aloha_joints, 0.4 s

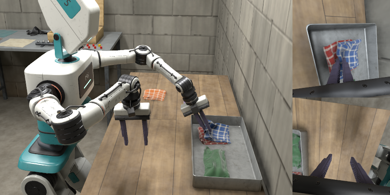R joints 104 55 -90 123 102 -86 -23, 384 -178 162, 7 14 -99, -100 -2 -7, 66. L joints 92 26 -107 73 72 -57 -33, 678 169 42, 48 1 -88, 88 2 48, 9. Torso joints 334. Base. Camera 571 -1337 876, -12 91 -41, 99 13 0
[1.611, 0.453, -1.876, 1.272, 1.259, -0.995, -0.570, 0.07, 1.810, 0.963, -1.565, 2.143, 1.787, -1.509, -0.409, 0.52, 0.334, 0.000, 0.000, 0.000]

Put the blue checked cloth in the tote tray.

[1.614, 0.453, -1.870, 1.271, 1.281, -1.012, -0.585, 0.24, 1.810, 0.963, -1.565, 2.143, 1.787, -1.509, -0.409, 0.52, 0.334, 0.000, 0.000, 0.000]
